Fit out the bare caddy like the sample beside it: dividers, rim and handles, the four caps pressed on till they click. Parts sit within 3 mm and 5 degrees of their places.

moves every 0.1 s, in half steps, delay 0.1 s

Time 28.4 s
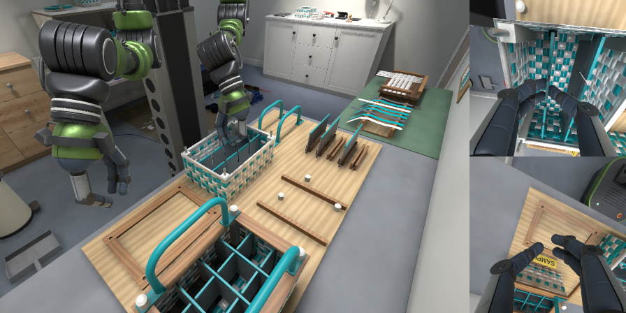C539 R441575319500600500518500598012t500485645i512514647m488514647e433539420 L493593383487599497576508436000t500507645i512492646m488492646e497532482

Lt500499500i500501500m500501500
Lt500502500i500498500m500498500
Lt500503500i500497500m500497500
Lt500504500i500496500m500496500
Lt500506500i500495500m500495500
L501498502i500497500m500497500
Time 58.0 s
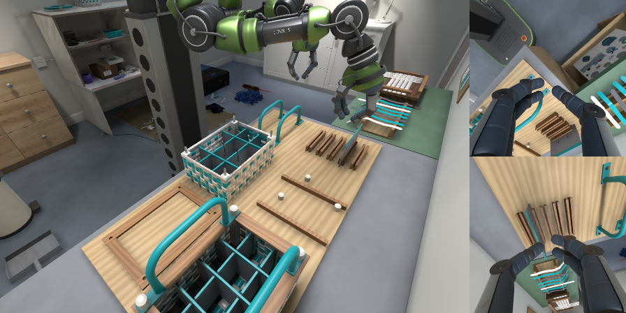C539 R580578388507598520429491570012t500485645i512514646m488513646e483522416 L560575463500600500600500503011t500515645i512486647m488486646e492539531

R525542504
R505530502
R496518501499500498500
R498508501
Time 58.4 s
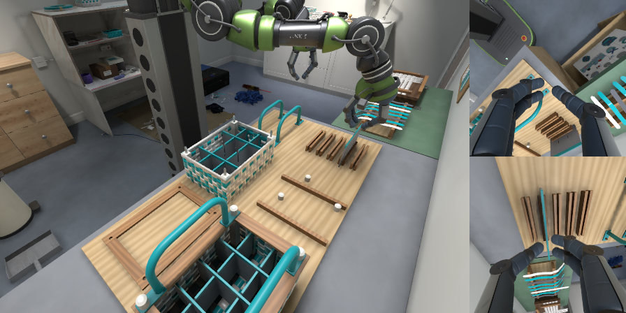C539 R586584389506597522423491563012t500485645i512514646m488513646e487519415 L560575463500600500600500503011t500515645i512486647m488486646e492539531

hold
hold
hold
hold
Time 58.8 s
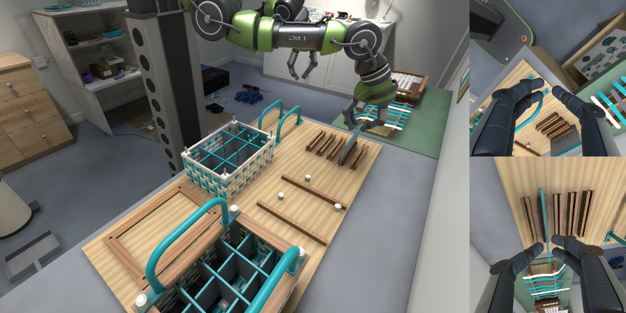C539 R586585389506597521423491563012t500485645i512514646m488513646e487519415 L559575463500600500600500503011t500515645i512486647m488486646e492539531

R496516501
R494534502
R494544502
R496540501
